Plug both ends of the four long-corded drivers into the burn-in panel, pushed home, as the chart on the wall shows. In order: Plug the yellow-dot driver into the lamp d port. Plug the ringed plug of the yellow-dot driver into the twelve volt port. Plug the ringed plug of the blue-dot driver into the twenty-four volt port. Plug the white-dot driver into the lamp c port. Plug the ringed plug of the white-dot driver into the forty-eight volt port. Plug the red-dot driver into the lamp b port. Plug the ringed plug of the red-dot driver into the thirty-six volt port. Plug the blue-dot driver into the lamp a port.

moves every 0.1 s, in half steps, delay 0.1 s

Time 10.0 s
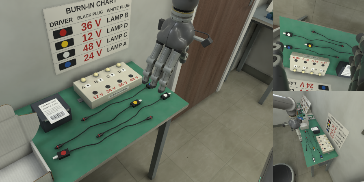C542 R538608398500600500438500422152t500408676i530590678m500590678r470590678e614511340

hold
Ri500503499r500503499
Ri500513494r500513494
Ri500520490r500520490
Ri500528482r500528482
Ri500522485r500522485
Ri500515489r500515489
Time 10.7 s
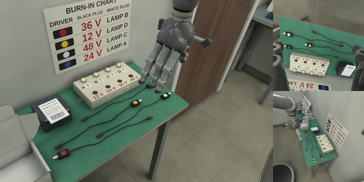C542 R538608398500600500438500422152t500407676i530618663m500590678r470618663e614511340

Ri500507494r500507494
hold
Ri500502498r500502498
Ri500504496r500504496 B505500500
B517500500
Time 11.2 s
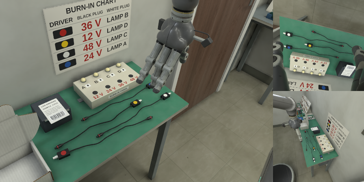C542 R538608398500600500438500422152t500407676i530622660m500590678r470622660e613511341

B532500500
B545500500
B552500500
B554500500
B551500500
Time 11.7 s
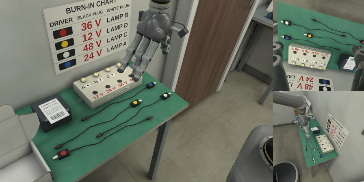C542 R519608413500600500438500422152t500407676i530622659m500590678r470622659e594511356

B542500500
B528500500
B513500500
hold
hold
